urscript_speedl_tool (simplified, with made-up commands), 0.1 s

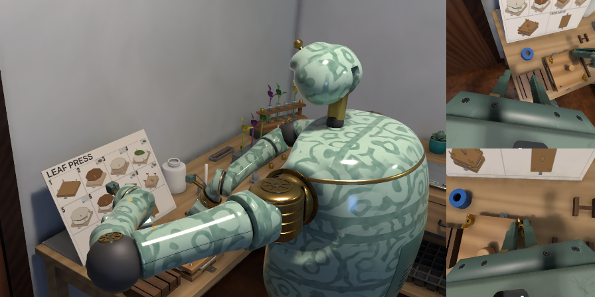R -84 873 1324, -55 82 17, 29 -1 96, 14. L -224 736 1047, -26 80 54, 90 0 44, 42. Base. Camera 1759, 2 42 91, 100 -4 0

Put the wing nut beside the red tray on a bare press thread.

right: speedl(in_tool([-0.006, -0.003, 0.009, -0.38, 0.00, 0.50]), a=5)
right: rq_move(254)
left: speedl(in_tool([0.000, 0.000, 0.000, 0.00, 0.00, 0.00]), a=5)
left: rq_move(158)
set_base([0.000, 0.000, 0.00])
